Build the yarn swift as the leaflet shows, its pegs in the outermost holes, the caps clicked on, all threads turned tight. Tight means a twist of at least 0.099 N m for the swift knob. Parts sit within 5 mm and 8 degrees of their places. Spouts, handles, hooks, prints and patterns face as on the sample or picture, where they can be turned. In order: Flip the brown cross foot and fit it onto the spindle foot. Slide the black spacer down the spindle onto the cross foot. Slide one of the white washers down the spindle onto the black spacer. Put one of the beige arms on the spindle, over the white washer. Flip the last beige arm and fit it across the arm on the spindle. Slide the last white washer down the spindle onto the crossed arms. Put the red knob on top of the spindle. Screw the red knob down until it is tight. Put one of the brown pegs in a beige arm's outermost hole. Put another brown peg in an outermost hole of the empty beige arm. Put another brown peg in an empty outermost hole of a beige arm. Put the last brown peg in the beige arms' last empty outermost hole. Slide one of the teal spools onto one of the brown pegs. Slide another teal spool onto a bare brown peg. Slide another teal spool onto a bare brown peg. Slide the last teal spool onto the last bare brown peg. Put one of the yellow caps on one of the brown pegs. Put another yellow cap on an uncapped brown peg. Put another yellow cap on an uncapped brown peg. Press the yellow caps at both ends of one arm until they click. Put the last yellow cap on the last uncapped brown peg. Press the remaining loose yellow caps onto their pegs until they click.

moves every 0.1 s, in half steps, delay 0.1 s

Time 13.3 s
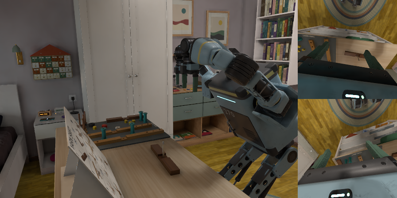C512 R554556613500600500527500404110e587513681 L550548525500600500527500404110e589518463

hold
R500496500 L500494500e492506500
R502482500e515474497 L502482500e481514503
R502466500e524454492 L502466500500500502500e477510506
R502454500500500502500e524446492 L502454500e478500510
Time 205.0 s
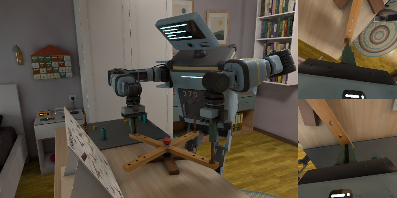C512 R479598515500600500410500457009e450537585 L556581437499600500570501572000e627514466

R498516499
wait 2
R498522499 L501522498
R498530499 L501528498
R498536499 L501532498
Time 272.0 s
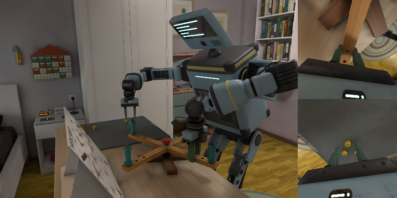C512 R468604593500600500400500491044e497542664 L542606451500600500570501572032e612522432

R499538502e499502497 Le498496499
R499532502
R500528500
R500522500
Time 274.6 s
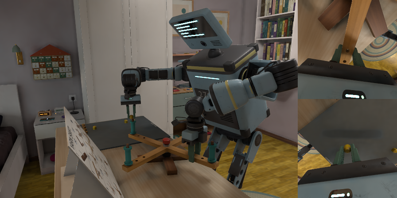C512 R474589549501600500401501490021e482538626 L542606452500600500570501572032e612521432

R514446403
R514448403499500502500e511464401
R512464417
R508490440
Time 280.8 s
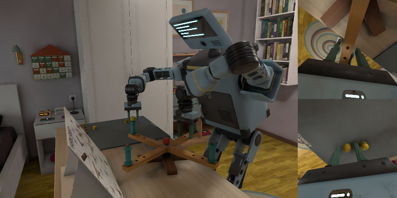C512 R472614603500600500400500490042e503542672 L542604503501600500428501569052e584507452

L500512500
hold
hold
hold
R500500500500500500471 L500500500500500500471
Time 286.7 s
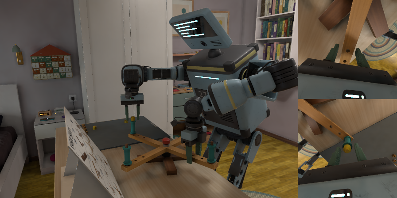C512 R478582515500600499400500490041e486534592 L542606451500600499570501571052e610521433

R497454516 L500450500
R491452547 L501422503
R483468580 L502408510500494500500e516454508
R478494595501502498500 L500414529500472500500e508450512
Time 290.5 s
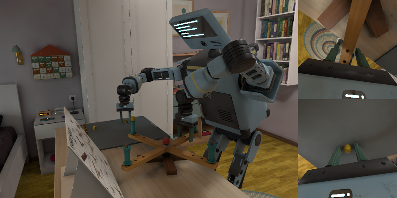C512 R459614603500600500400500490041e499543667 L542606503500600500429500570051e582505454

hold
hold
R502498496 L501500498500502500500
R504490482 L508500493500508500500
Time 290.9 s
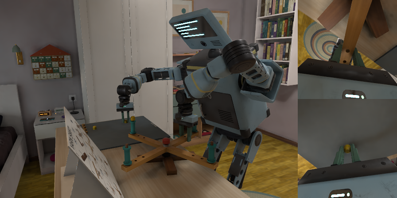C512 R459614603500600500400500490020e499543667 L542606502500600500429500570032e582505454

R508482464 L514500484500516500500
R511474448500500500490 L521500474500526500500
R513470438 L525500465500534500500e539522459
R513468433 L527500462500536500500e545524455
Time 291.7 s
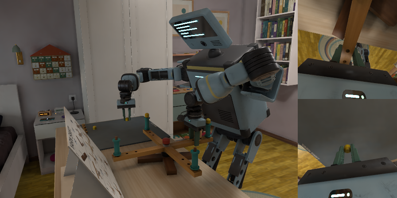C512 R464602579501600500401501490020e490542653 L550606489500600501466499594032e595512442

R516466428 L510500454497536501500e543518474
R514464427499500502500 L509500453498536499500e543526474
R516464428 L505500452500536500500
R516464428 L502500453500536500500
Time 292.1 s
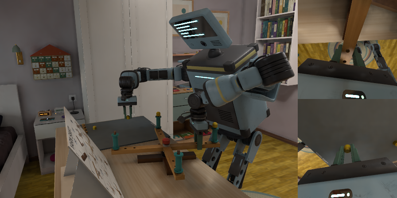C512 R468594563500600500400500490020e485540640 L552606479500600500494500600032e605516436

R514464427e487480432 L498500453500536500500
R516466428 L495500454499536502500
R516464428 L491500454499536502500
R516466428 L488500455499536502500
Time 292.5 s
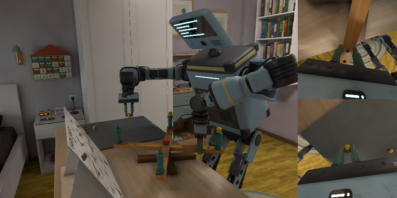C512 R471586548501600500401501490020e483537626 L552606469501600500522500598032e611518433

R514464427 L485498456500536500500
R517466426 L481498456500536500500
R516466428499500502500 L477500459499536502500
R515474434 L475500460499536502500
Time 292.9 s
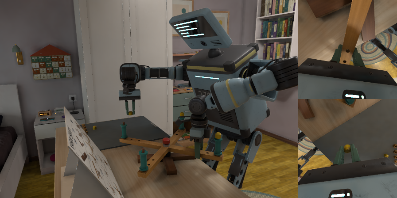C512 R475579532501600500401501490020e482534610 L548606459501600500548499587032e613519432

R512482442 L474498461499536502500e490502502
R508496455e510492456 L477498469499530502500e489498499
R507506470 L482498481499520502500
R505506485 L489498490499510502500
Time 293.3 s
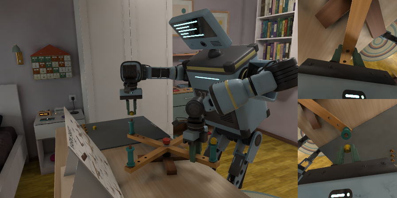C512 R477576521500600500401500490020e484531597 L543606452501600499568500573032e611520433

hold
L500498500
hold
R500500500
hold
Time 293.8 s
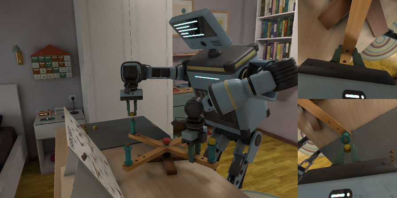C512 R477577519500600500401500490020e485531596 L542606451500600499570501571032e611520433

hold
R504502482 L500498500502500501500
R507504466
R506506472
R502508490
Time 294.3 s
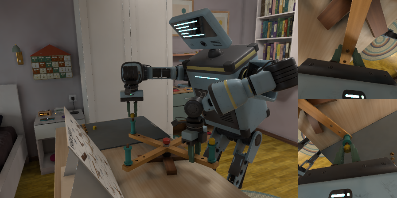C512 R478578515501600500401501490020e486531592 L542606451501600499570500571032e611520433

R501508503
R500510504
R501512503
R500514500
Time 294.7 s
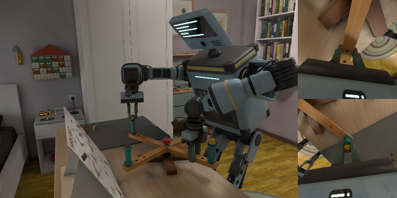C512 R478580515500600500401500490020e486532591 L542606451501600499570500571032e611520433

R500510500
R500504500
hold
hold
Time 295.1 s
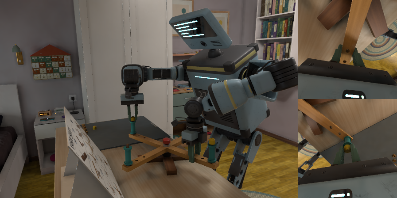C512 R478581515500600500401500490020e486533591 L542606451501600499570500571032e611520433

R500500500500500500513 L499500502502500501514
hold
L500500500
hold
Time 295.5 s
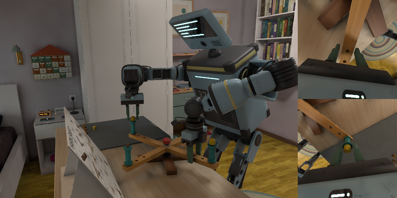C512 R478581515500600500401500490033e486533591 L542606451501600499570500571046e611520433

R500492500 L500486500
R500478500 L500460500
R501468498502500501500 L500428500
R501470498 L502404501
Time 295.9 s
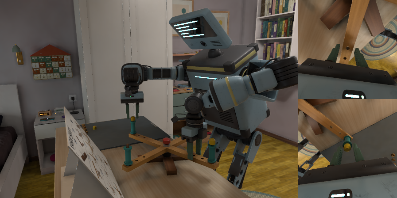C512 R478578515500600500401500490033e486532591 L542600451500600499570500571046e612519433

R500480500 L505396498e526456506
R500490500 L508394493502500501500e530454507
L524422476
L552462449
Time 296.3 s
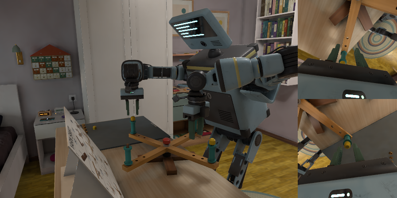C512 R479575515500600500401500490033e487530590 L544578450499600500570500571046e617510434

L564494439
L553504448502500501500
L530504468
L512502488
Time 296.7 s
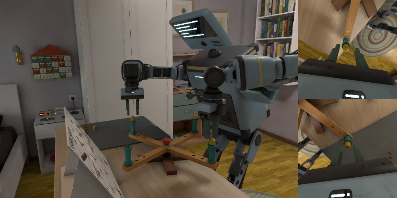C512 R479575514500600500401500490033e487530590 L555576439499600501570500572046e631513431

hold
hold
hold
hold
R500500500500500500466 L500500500500500500460
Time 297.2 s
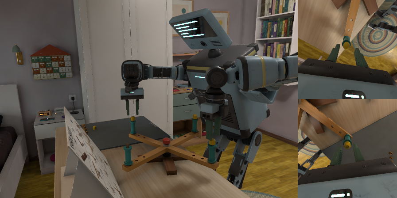C512 R479575515500600500401500490033e487530590 L556576438499600501570500571046e633513431

L500500500500500500460
L500500500500500500461
hold
hold
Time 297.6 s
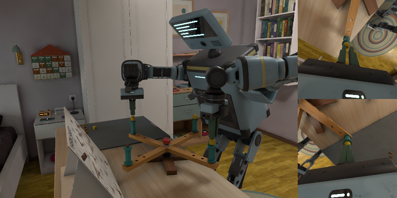C512 R479575515500600500401500490000e487530590 L556576438499600501570500571003e633513431

hold
R499504502 L498502499
R500510504 L495506497
R500516504 L495508497
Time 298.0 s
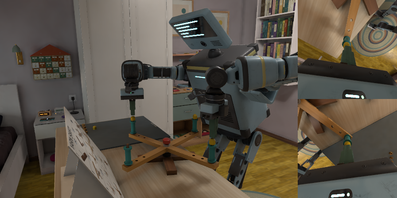C512 R479575515500600500401500490000e487530590 L556577438499600501570500571000e633513431

R499516502 L498510499
R500514500 L501512498
R500514500 L501514498
R500520500 L500516500
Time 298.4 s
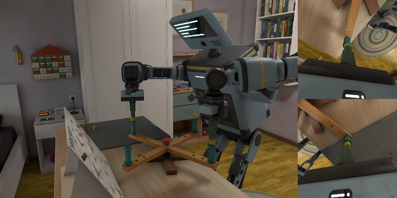C512 R479577515500600500401500490000e486531591 L555578438499600501570500571000e632514431

R497524501 L500520500e496500500
R497526501 L501522498
hold
hold
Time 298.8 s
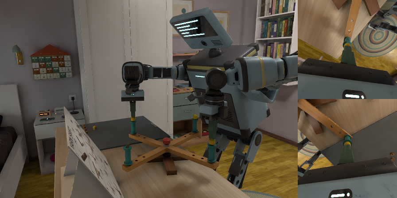C512 R479577515499600499401499490000e486531591 L555578438498600500570501571000e632513431

R498532499 L499528497
R498536499 L499534497
R497542501 L501538498
R497548501 L501544498
hold
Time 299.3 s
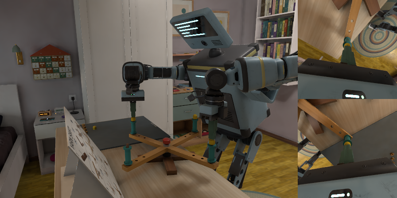C512 R479577515499600499401499490000e486532591 L555578438498600500570502571000e632513431

R496544498 L502542496
R495534497 L502532496
R496520498 L502520496
R496504498 L502506496
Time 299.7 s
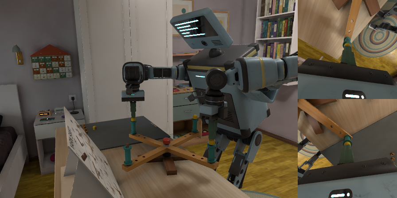C512 R479578515499600499401499490000e486532591 L555578438498600500570502571000e632513431

R498492499 L501492498
R498490499 L500490500
R500490500
hold
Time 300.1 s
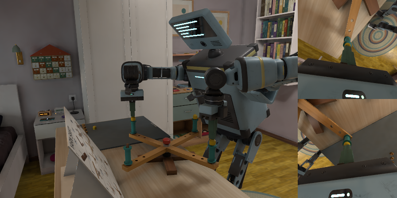C512 R478576515500600500401500490000e486531591 L555577437499600501570500571000e632513431

hold
hold
hold
R500504500 L500502500
R500506500
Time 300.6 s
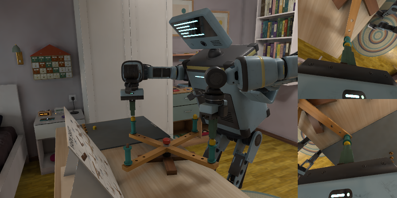C512 R478576515500600500401500490000e486530591 L555577438499600501570500571000e633513431

hold
hold
hold
R491482509500500500540 L496494518500492500540
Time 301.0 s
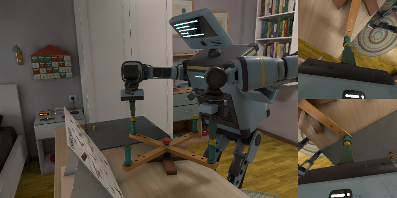C512 R478576515500600500401500490000e486531591 L555577438499600501570500571000e632513431

R477468520500502500540 L492490540500480500540
R454478542496504500539 L487498565498460499540e476476509
R436504561494504499500 L484514583499444497534
R429522568492504498500 L482524591501436498500
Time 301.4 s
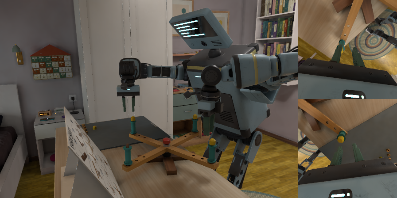C512 R472572521500600498400499492039e485529595 L553576448499600500553500585039e630510432

R428530566492506498500 L482526591500436500500
R431534563492506498500 L483526589500436500500e443478518
R430536565492506498500 L483526589500434500500e436476523
R429536566491506500500 L483526589500434500500e433480526
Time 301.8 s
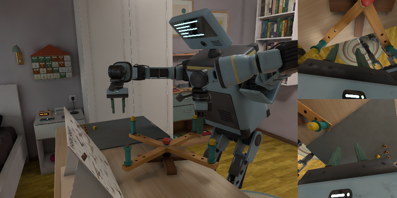C512 R456578536500600492400500496042e482533610 L549581467499600500509500600052e619506435

R428536564491506500500 L483526589501434498500e431480530
R428534564491506500500 L482526591501434498500
R430536565492506498500 L483528589500436500500
R430534565491504500500 L484528587500436500500
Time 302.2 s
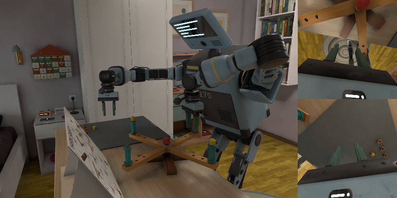C512 R441586550500599486400500500042e482537621 L545587487500600499461501592052e603502442

R431534563491504500500 L485532579502440501500
R430534565491506500500 L489534557502458501500
R428536564491506500500 L494534532500476500500
R432538561493506501500 L497522512500490500500
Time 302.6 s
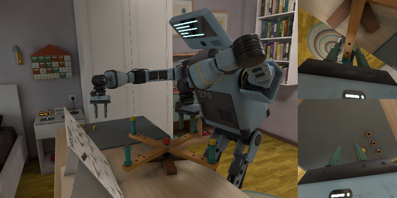C512 R425593564500598479400500504042e483541626 L543594502500600500431500573052e589501451

R437540555493506501500 L498508504
R458538538
R477536520497502501500
R490522507
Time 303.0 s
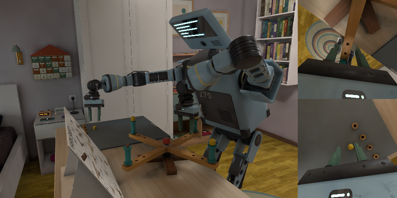C512 R414601574499597475400500507042e483545624 L542596503500600500429500571052e586502452

R496508503
hold
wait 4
R500498500
hold
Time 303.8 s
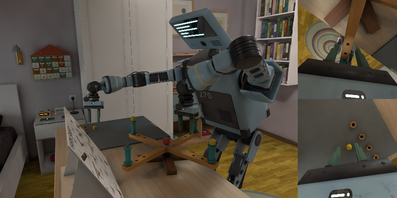C512 R413603575498597474400500508042e483546623 L542596503500600500429500571052e586502452

hold
R500500500
hold
R500502500 L500504500
R498516504 L500524500500498500500e489508506
R497530507 L498546499e482516505
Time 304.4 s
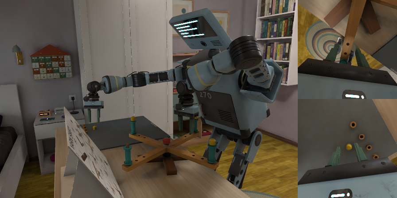C512 R413603575498597474400500508042e483546623 L542596503500600500429500571052e586502452

R497538505 L498550499
R499536502500498500500 L499540502
R500530500 L500522500
R500522500
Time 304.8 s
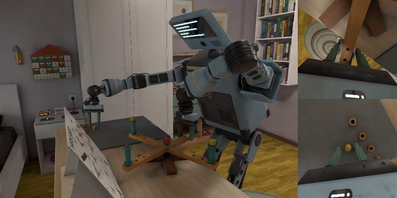C512 R412610576498597474400500507042e483549622 L542605503500600500429500570052e583506453

R500512500
hold
hold
hold
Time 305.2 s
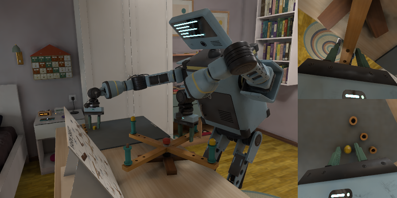C512 R412613576498597474400500507042e483551621 L542606503500600500429500570052e582507453

R500500500500500500471 L500500500500500500471
hold
hold
hold
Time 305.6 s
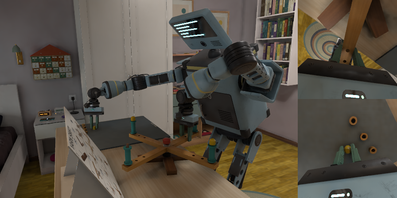C512 R412613576498597474400500507021e483551621 L542606503500600500429500570032e582507453

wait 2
R507496494500500500490 L504500497500504500500
R522488481 L510500489500512500500
R534478470 L516500479500522500500
R543472460 L523500469500530500500
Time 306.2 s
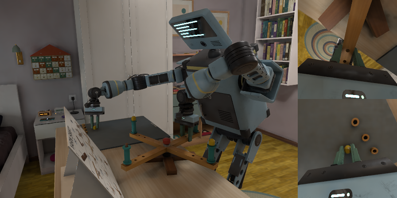C512 R414612574498597474400500507021e483550623 L543606502500600500432500573032e583507452

R550468455e502484525 L525500465500534500500
R554466450e501480521 L525500461500536500500e544518463
R554466450 L521500459500534500500e545528461
R554468450500500500500 L519502458500534500500e545522466
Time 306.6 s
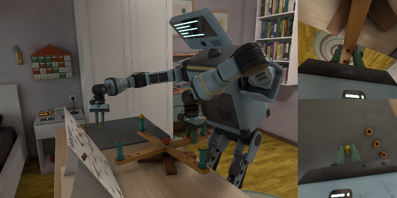C512 R425605564498597474400500507021e484547629 L548606494500600500452500588032e591509445

R555464448 L516500457500534500500e546526466
R554464450 L511500457500534500500e545526470
R556464447 L509500453500536500500
R555466448 L506502454500536500500
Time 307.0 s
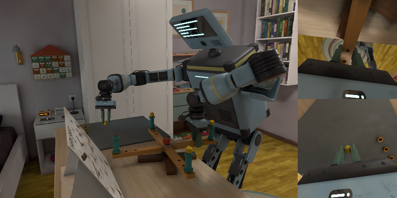C512 R437597553498597474400500507021e483544630 L552606485500600501477500597032e601514438

R553462448 L503500455500534500500
R555464448 L501500454500534500500e534520483
R555464448 L498500453499534502500e531526486
R554466450500502500500 L493502453499534502500
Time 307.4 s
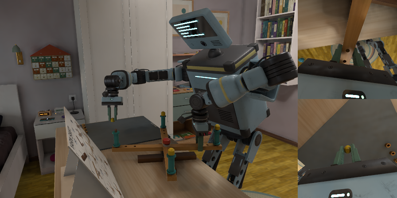C512 R449589542498597474400500507021e483541625 L553606475500600501505499600032e609517434

R556462447 L488500455500536500500
R553464448500500500500 L487500457500534500500
R553466448 L484500457499534502500
R555466448 L482500458499534502500
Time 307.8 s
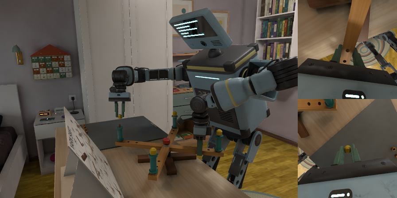C512 R461582531498597475400500508021e482538619 L551606465500600501532499595032e614520432

R553470452 L477500459499536502500
R547476456 L475500460499536502500
R537490462 L476498467499530502500
R528504473 L481498475500522500500
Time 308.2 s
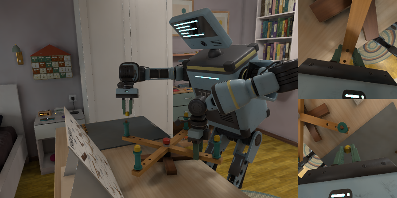C512 R472575520498597475400500507021e482535610 L546606456500600500556500583032e614522432

R518510484e501496487 L487498485500514500500
L494500493
L498500499499500502500
hold
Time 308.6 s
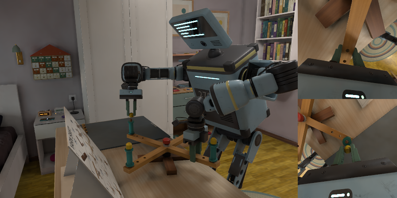C512 R476576516498597475400500507021e483535606 L544606453500600500566500575032e612522432

R500500500499500502500
hold
hold
hold
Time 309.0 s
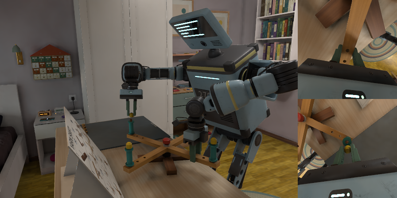C512 R476576516498597474400500507021e483535607 L544606453500600500566500575032e612522432

R497500479
R495500463
R497502472
R500506491
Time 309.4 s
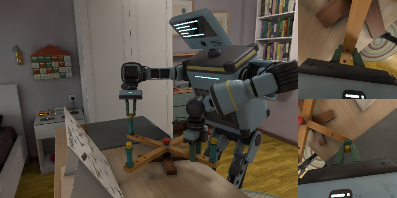C512 R476576512498597474400500507021e483534602 L544606453500600500566500575032e612522432

R500510500
R501512503
R500514500
R500514500
